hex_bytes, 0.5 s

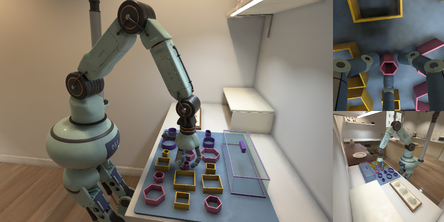R 71 494 627, -1 100 0, 72 0 69, 33, tips 0 -25 146, 22 13 147, -21 12 147. Base. Camera 525, -1 38 92, 100 2 0

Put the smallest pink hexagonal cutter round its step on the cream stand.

7FD802807800800800D968008577FB7C57E27FE8417DF7FC800800800
